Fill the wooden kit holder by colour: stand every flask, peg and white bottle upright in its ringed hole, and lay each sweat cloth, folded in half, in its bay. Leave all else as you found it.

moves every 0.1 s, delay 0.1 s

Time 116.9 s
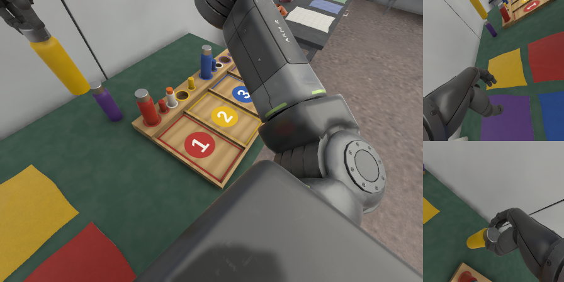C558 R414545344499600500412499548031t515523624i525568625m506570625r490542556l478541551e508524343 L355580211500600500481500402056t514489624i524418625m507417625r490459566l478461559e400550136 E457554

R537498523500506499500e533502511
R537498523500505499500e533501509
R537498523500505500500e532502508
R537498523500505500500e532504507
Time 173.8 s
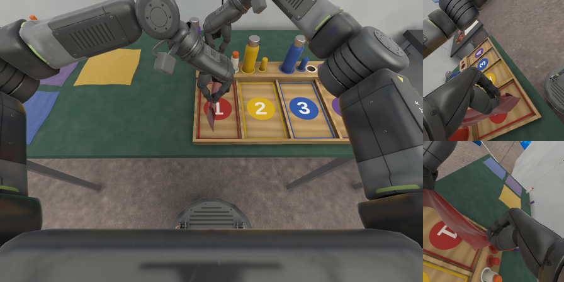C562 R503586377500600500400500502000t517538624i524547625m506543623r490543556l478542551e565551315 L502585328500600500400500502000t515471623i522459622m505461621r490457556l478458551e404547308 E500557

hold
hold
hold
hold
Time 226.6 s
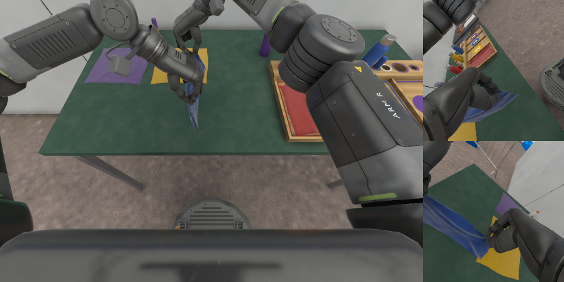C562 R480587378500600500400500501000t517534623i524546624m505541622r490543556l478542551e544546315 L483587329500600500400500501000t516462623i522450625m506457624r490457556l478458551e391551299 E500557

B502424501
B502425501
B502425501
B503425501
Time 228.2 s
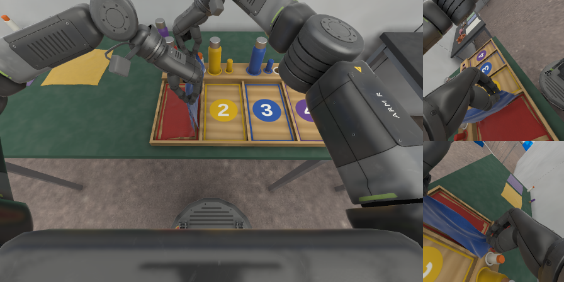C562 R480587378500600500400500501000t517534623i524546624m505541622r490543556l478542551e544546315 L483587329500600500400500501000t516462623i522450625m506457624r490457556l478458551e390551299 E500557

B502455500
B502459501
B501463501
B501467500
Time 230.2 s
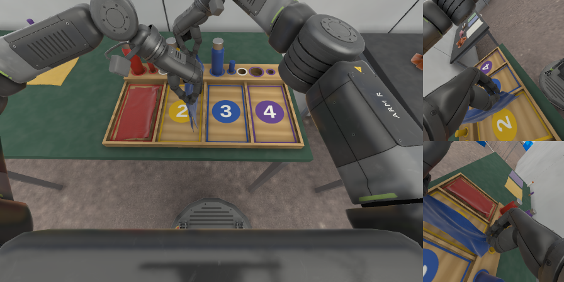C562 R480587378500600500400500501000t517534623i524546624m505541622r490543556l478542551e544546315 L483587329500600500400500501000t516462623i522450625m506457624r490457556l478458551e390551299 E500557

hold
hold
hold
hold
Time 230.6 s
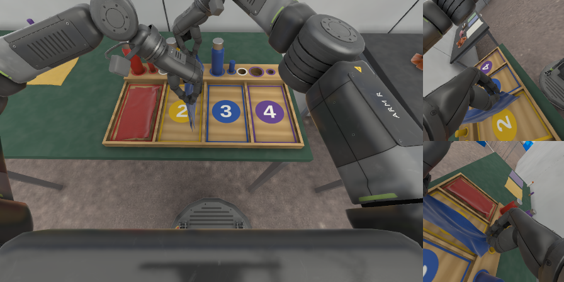C562 R480587378500600500400500501000t517534623i524546624m505541622r490543556l478542551e544546315 L483587329500600500400500501000t516462623i522450625m506457624r490457556l478458551e390551299 E500557

hold
hold
hold
hold
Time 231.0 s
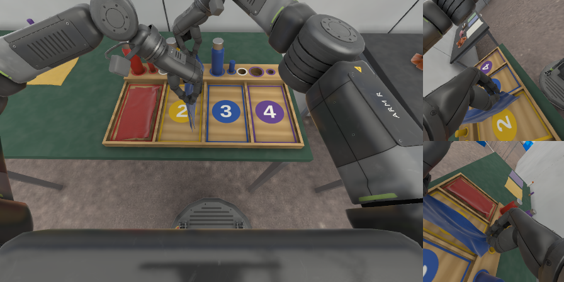C562 R480587378500600500400500501000t517534623i524546624m505541622r490543556l478542551e544546315 L483587329500600500400500501000t516462623i522450625m506457624r490457556l478458551e390551299 E500557

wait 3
R503499498 L502500499
R504500498 L504501498
R506503497 L506503497
R508504496500501500500 L508504496500501500500
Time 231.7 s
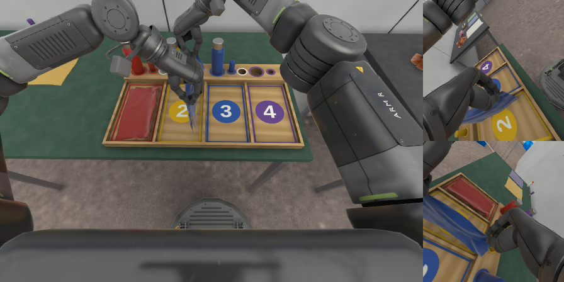C562 R481587377500600500400500501000t517534623i524546624m505541622r490543556l478542551e545546315 L484587329500600500400500501000t516462623i522450625m506457624r490457556l478458551e391551299 E500557

R511505496 L510505495
R512506495 L511506495500501500500
R512507495 L511508496
R511507496500501500500 L510508496500501500500
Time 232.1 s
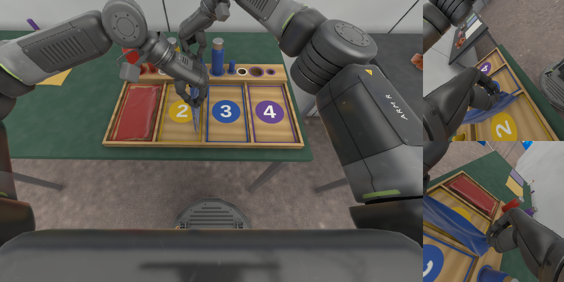C562 R484589376500600500400500502000t517534623i524546624m505541622r490543556l478542551e552549316 L487589328500600500400500502000t516462623i522450625m506457624r490457556l478458551e393552301 E500557

R511508497 L510508497
R511508497 L511508497
R511509497 L510509498
R509508498 L510509498
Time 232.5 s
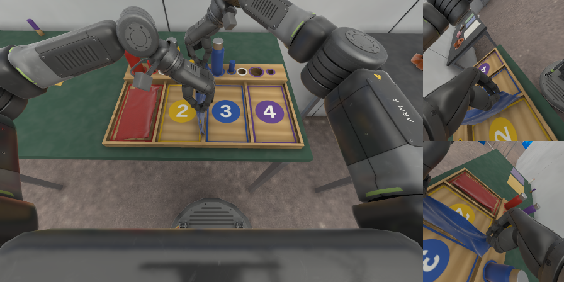C562 R489593375500600500400500503000t517534623i524546624m505541622r490543556l478542551e558551315 L491593327500600500400500503000t516462623i522450625m506457624r490457556l478458551e395554303 E500557

R510508499 L510509499
R510508498 L510508499
R511509498 L510508499
R511508499 L510508499
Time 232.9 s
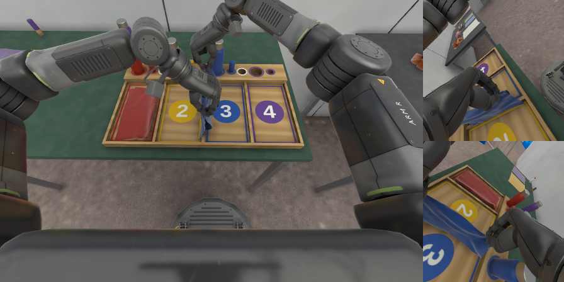C562 R493597375500600500400500503000t517534623i524546624m505541622r490543556l478542551e562554315 L495598326500600500400500503000t516462623i522450625m506457624r490457556l478458551e398556304 E500557

R510507499 L510508499
R511507499 L511507499
R511507498 L511507498
R511507498 L511507498e509500505
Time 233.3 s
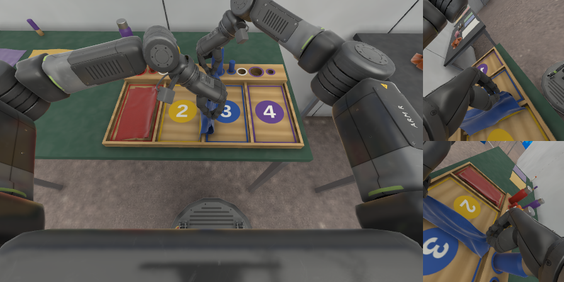C562 R497601375500600500400500503000t517534623i524546624m505541622r490543556l478542551e565556314 L499601326500600500400500503000t516462623i522450625m506457624r490457556l478458551e402558306 E500557

R511507499e509501497 L511507499
R511508499 L511507499
R511507499 L511508499
R511508498 L511507499
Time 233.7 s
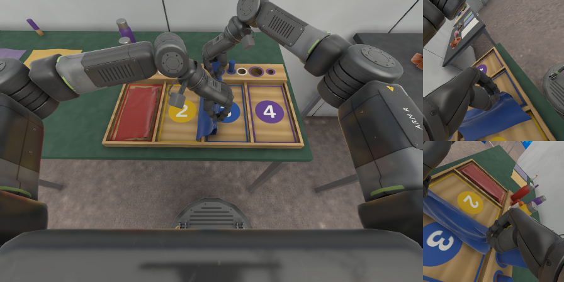C562 R501605375500600500400500503000t517534623i524546624m505541622r490543556l478542551e569557314 L504605326500600500400500503000t516462623i522450625m506457624r490457556l478458551e405558308 E500557

R511507499 L510507499
R511507499 L511507498
R511507499 L511507499
R511507498 L511507499
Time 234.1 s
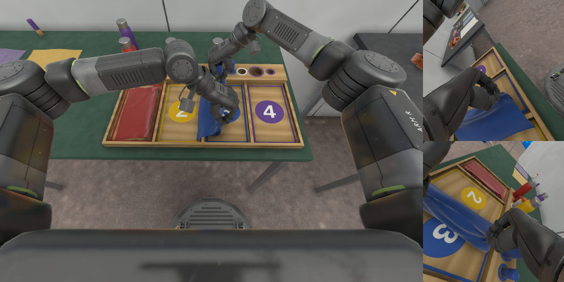C562 R506608374500600500400500503000t517534623i524546624m505541622r490543556l478542551e572560313 L508608326500600500400500503000t516462623i522450625m506457624r490457556l478458551e409560310 E500557

R511507499 L510507499
R511507499 L510507499
R510507499 L510507498501500500500
R510507498 L511507498
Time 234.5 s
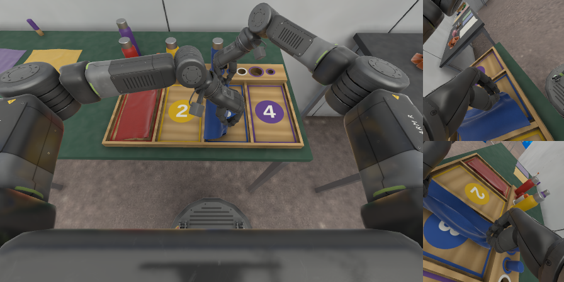C562 R510612374500600500400500503000t517534623i524546624m505541622r490543556l478542551e575562312 L513612326500600500400500503000t516462623i522450625m506457624r490457556l478458551e413562311 E500557

R511507498 L511507499
R511507499 L510507499
R510507499 L510507498
R511506499 L510507499
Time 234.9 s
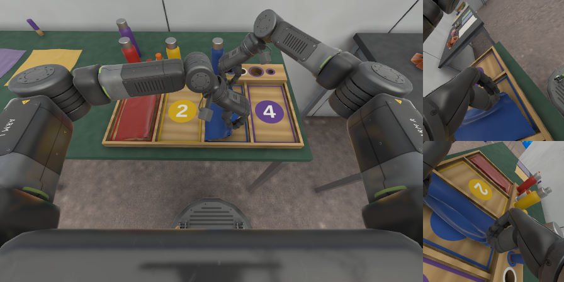C562 R515615374500600500400500503000t517534623i524546624m505541622r490543556l478542551e578564310 L517615326500600500400500503000t516462623i522450625m506457624r490457556l478458551e417564312 E500557

R511506499 L510507499
R511507499 L511507499
R509507498 L510506499
R508505499 L508504499
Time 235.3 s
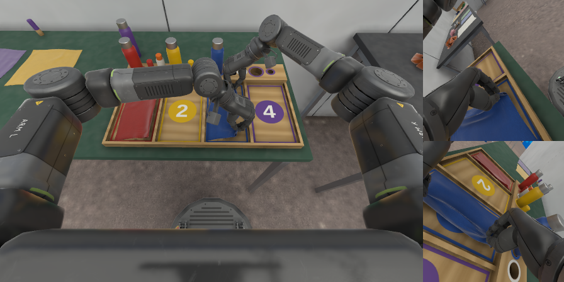C562 R520619374500600500400500503000t517534623i524546624m505541622r490543556l478542551e580566309 L522619326500600500400500503000t516462623i522450625m506457624r490457556l478458551e422566313 E500557

R506502499 L505503499
R503501499 L503502499
hold
hold
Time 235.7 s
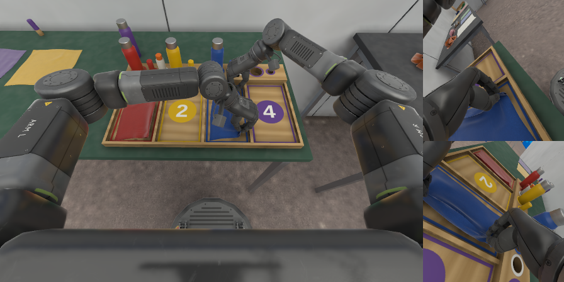C562 R522621374500600500400500503000t517534623i524546624m505541622r490543556l478542551e581567308 L524621326500600500400500503000t516462623i522450625m506457624r490457556l478458551e424568313 E500557

hold
R500499499
hold
L499498499
L498498499
hold
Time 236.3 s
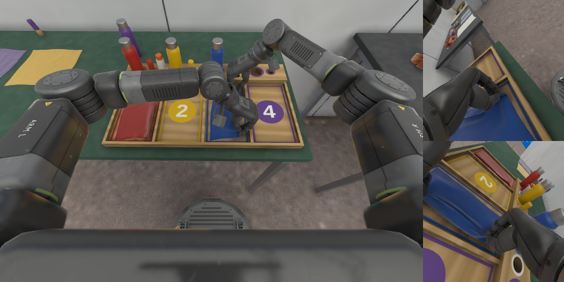C562 R522621374500600500400500503000t517534623i524546624m505541622r490543556l478542551e581567308 L524620326500600500400500503000t516462623i522450625m506457624r490457556l478458551e424568313 E500557

hold
hold
R498497498 L498497499
R496494498 L496495498
R492489499 L493490498e494492500
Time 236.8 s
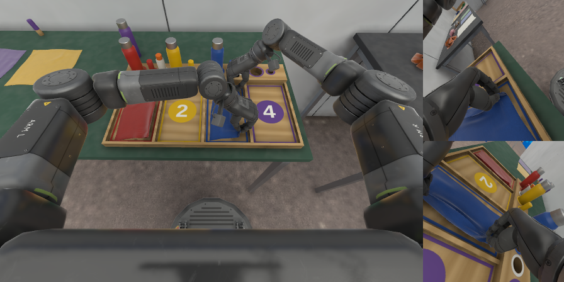C562 R522620374500600500400500503000t517534623i524546624m505541622r490543556l478542551e581567308 L524620325500600500400500503000t516462623i522450625m506457624r490457556l478458551e424567313 E500557

R489485499 L490485499
R486481498e495489504 L486482499
R485480498e494488504 L484481498
R484479499e492489503 L484479498
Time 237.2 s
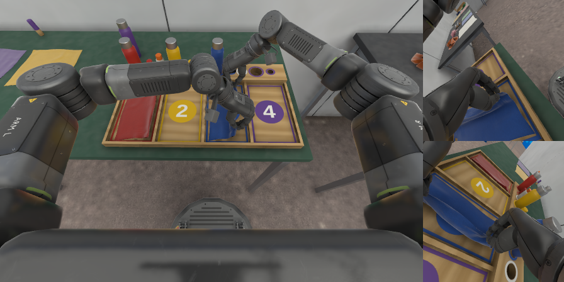C562 R517614374500600500400500503000t517534623i524546624m505541622r490543556l478542551e580564309 L519614325500600500400500503000t516462623i522450625m506457624r490457556l478458551e420564313 E500557

R485479499e491489504 L485479498
R485479498 L485480499
R485479498 L485479499
R484479498 L485479498
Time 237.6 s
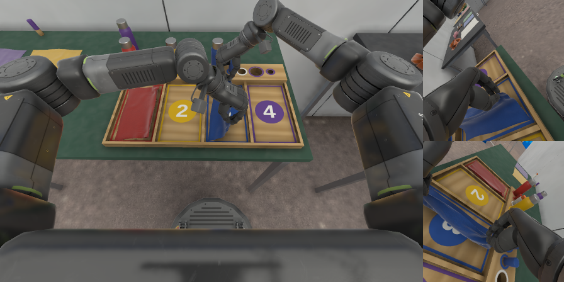C562 R511606374500600500400500503000t517534623i524546624m505541622r490543556l478542551e577559311 L513606325500600500400500503000t516462623i522450625m506457624r490457556l478458551e414560312 E500557

R484479499 L485479498
R484480499 L483480499
R483481498 L482482499
R481484498 L481484499
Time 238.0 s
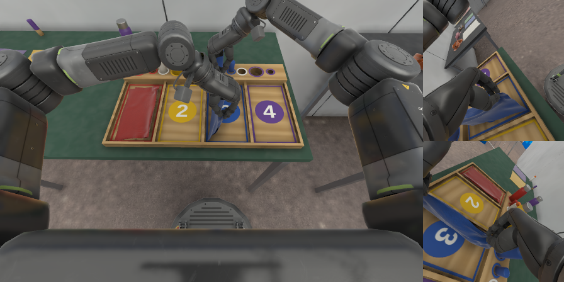C562 R504598373500600500400500503000t517534623i524546624m505541622r490543556l478542551e573555313 L506598325500600501400500503000t516462623i522450625m506457624r490457556l478458551e408556310 E500557

R479486499 L480486499
R478489499 L477489499e482493490
R477492499 L476492499
R476494499 L476495499
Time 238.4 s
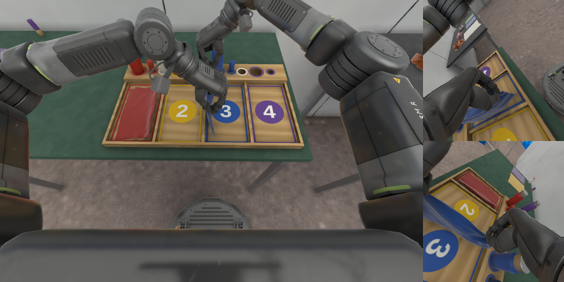C562 R496593374500600500400500503000t517534623i524546624m505541622r490543556l478542551e566552314 L497593325500600500400500503000t516462623i522450625m506457624r490457556l478458551e401554306 E500557

R475496499 L476497499499500501500
R475497500501500501500 L476497500
R476497500 L476497500
R476498499 L476498499
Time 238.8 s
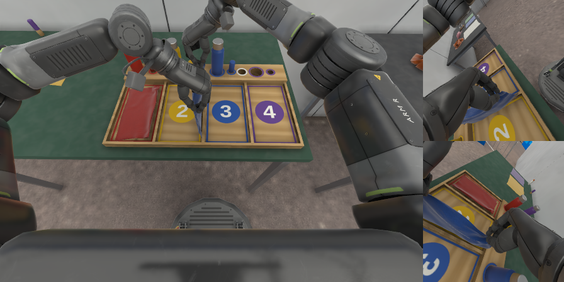C562 R485592374500600500400500503000t517534623i524546624m505541622r490543556l478542551e557551315 L487591326500600500400500503000t516462623i522450625m506457624r490457556l478458551e393553301 E500557

R476498499 L476499499
R479498499 L478498499
R483497499 L482498500
R488498499 L488498499
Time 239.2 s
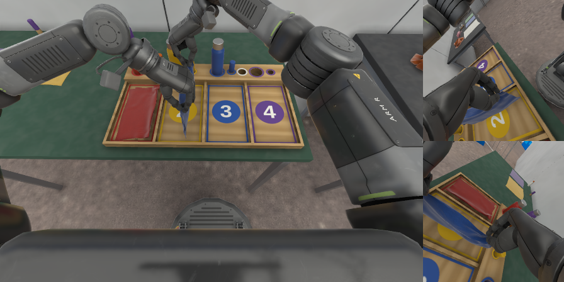C562 R475591374500600500400500503000t517534623i524546624m505541622r490543556l478542551e547550315 L477591326500600500400500503000t516462623i522450625m506457624r490457556l478458551e386554295 E500557

R493499499 L494499499
L498499499
hold
R501498499
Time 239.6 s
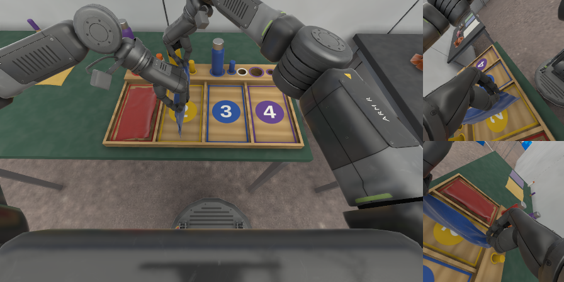C562 R472591374500600500400500503000t517534623i524546624m505541622r490543556l478542551e542550315 L474591326500600500400500503000t516462623i522450625m506457624r490457556l478458551e384554293 E500557

hold
hold
hold
hold
